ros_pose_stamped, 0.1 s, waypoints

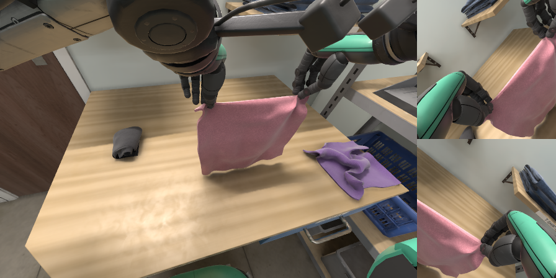R 420 -278 1063, 18 1 -98, 98 6 18, 0, tips 14 43 122, 17 58 126, 4 59 126, -13 51 121, -28 54 109. L 413 -80 1063, 17 -7 -98, -92 34 -18, 0, tips 16 -46 122, 18 -60 127, 3 -52 124, -12 -50 122, -28 -51 109. Base. Head -12 36. Camera 169 -19 1233, 66 -17 -73, -20 -98 4
right_pose: {position: {x: 0.4202, y: -0.2784, z: 1.0633}, orientation: {x: 0.683, y: 0.725, z: 0.066, w: 0.063}}
right_gripper: {position: 0.0000}
right_thumb: {thumb_x: 0.0142, thumb_y: 0.0435, thumb_z: 0.1222}
right_index: {index_x: 0.0172, index_y: 0.0579, index_z: 0.1255}
right_middle: {middle_x: 0.0041, middle_y: 0.0588, middle_z: 0.1258}
right_ring: {ring_x: -0.0126, ring_y: 0.0509, ring_z: 0.1214}
right_little: {little_x: -0.0276, little_y: 0.0536, little_z: 0.1094}
left_pose: {position: {x: 0.4130, y: -0.0798, z: 1.0629}, orientation: {x: -0.571, y: 0.816, z: -0.077, w: 0.051}}
left_gripper: {position: 0.0000}
left_thumb: {thumb_x: 0.0165, thumb_y: -0.0461, thumb_z: 0.1217}
left_index: {index_x: 0.0183, index_y: -0.0596, index_z: 0.1266}
left_middle: {middle_x: 0.0032, middle_y: -0.0519, middle_z: 0.1236}
left_ring: {ring_x: -0.0124, ring_y: -0.0495, ring_z: 0.1219}
left_little: {little_x: -0.0276, little_y: -0.0509, little_z: 0.1094}
base: {forward: 0.0000, left: 0.0000, turn_left: 0.000}
head: {pan: -0.211, tilt: 0.630}

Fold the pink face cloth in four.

right_pose: {position: {x: 0.4102, y: -0.2323, z: 1.0804}, orientation: {x: 0.675, y: 0.731, z: 0.073, w: 0.071}}
right_thumb: {thumb_x: 0.0193, thumb_y: 0.0689, thumb_z: 0.1088}
right_index: {index_x: 0.0197, index_y: 0.0391, index_z: 0.1179}
right_middle: {middle_x: 0.0046, middle_y: 0.0483, middle_z: 0.1208}
right_ring: {ring_x: -0.0126, ring_y: 0.0513, ring_z: 0.1214}
right_little: {little_x: -0.0274, little_y: 0.0548, little_z: 0.1094}
left_pose: {position: {x: 0.4056, y: -0.0314, z: 1.0800}, orientation: {x: -0.565, y: 0.821, z: -0.072, w: 0.047}}
left_thumb: {thumb_x: 0.0193, thumb_y: -0.0711, thumb_z: 0.1087}
left_index: {index_x: 0.0199, index_y: -0.0365, index_z: 0.1173}
left_middle: {middle_x: 0.0045, middle_y: -0.0474, middle_z: 0.1209}
left_ring: {ring_x: -0.0124, ring_y: -0.0504, ring_z: 0.1219}
left_little: {little_x: -0.0275, little_y: -0.0518, little_z: 0.1094}
base: {forward: -0.0002, left: -0.0005, turn_left: 0.000}
head: {pan: -0.205, tilt: 0.614}
